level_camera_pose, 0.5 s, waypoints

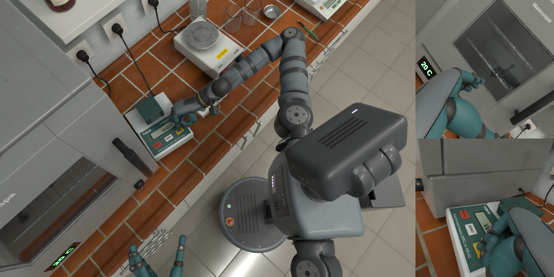R -93 894 349, -21 87 -45, -98 -19 10, 0, tips 21 44 80, 17 46 124, 6 44 75, -10 40 66, -22 39 60. L -110 676 -32, -19 1 98, 98 5 18, 96, tips 15 12 123, 21 -106 124, 4 -106 125, -13 -107 122, -28 -104 102. Camera 958, 1 94 33, 100 -1 0
R477723337479587455402481510000t500500500i500500500m500500500r500500500l500500500 L472669242481501598598505518096t500500500i500500500m500500500r500500500l500500500

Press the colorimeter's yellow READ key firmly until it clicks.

R478705338480587456402482510000i500502501m500499501
